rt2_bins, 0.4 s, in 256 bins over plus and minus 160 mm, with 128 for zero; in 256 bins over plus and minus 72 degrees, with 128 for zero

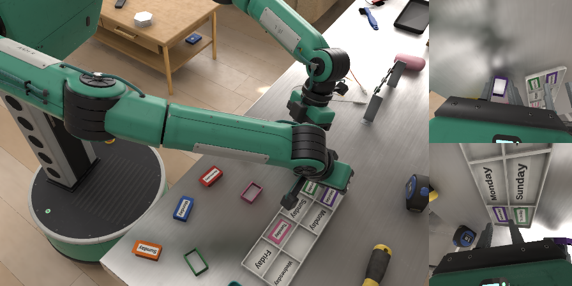R 888 -79 35, 34 38 -86, -94 20 -28, 36. L 779 11 29, -8 -33 -94, 75 -64 16, 30. Camera 858 -608 727, -29 58 -76, 90 43 -1

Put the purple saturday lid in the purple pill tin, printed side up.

0 120 120 149 127 131 128 171 127 124 128 134 126 117 202
